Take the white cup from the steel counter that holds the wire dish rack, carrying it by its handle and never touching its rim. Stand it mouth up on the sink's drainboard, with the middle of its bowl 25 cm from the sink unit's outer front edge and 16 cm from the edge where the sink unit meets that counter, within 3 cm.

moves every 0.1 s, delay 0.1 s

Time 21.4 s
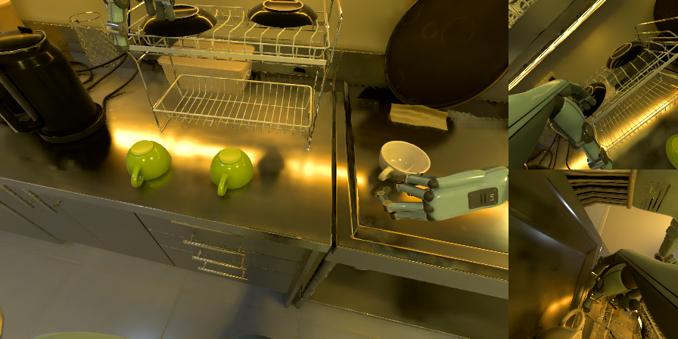C549 R578601319480553582410522463027t516567626i526611627m507611627r491563572l480561562e618573226 L459533352500600500478500403108t516477626i525345627m506345627r489344622l472344603e393532293

R494468468e509481471
R494470469e507481472
R495472473e504484476
R497478480
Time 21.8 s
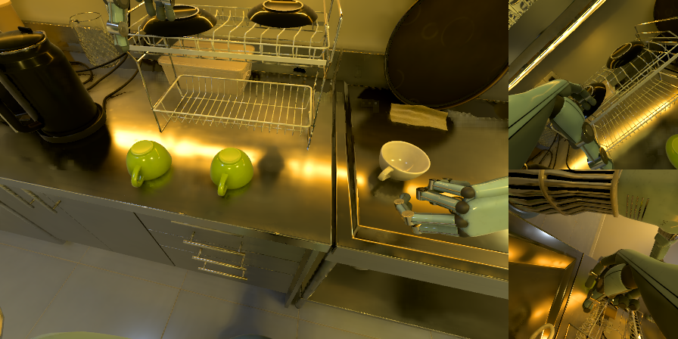C549 R576588306480553582410523464027t516567626i526611627m507611627r491563572l480561562e621564214 L459533352500600500478500403108t516477626i525345627m506345627r489344622l472344603e393532293

R498485486
R499493493
hold
hold
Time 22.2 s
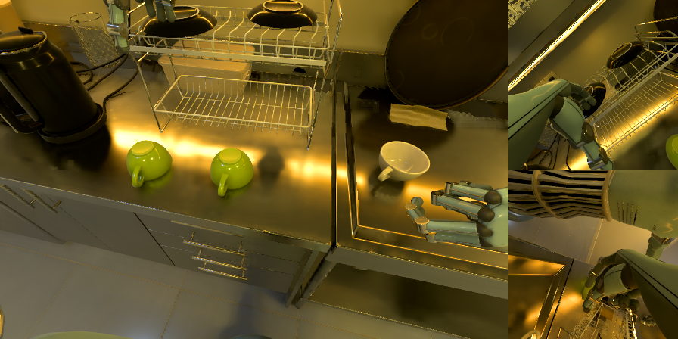C549 R575584302480553582410522463027t516567626i526611627m507611627r491563572l480561562e621563211 L459534352500600500478500402108t516477626i525345627m506345627r489344622l472344603e393533293

R500500500
hold
hold
hold
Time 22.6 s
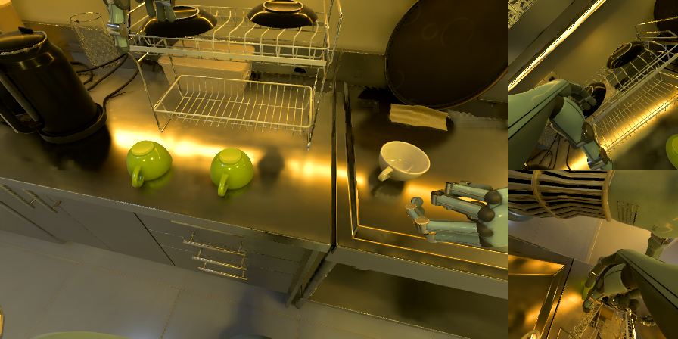C549 R575584302479553582410522463027t516567626i526611627m507611627r491563572l480561562e621563211 L459534352500600500478500402108t516477626i525345627m506345627r489344622l472344603e393533293

hold
hold
hold
hold
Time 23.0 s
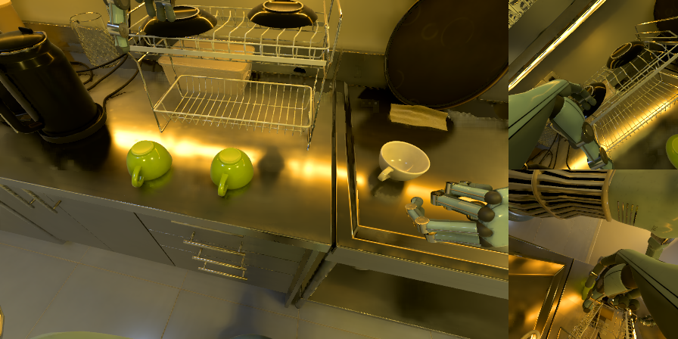C549 R575584302479553582410522463027t516567626i526611627m507611627r491563572l480561562e621563211 L459534352500600500478500402108t516477626i525345627m506345627r489344622l472344603e393533293

done
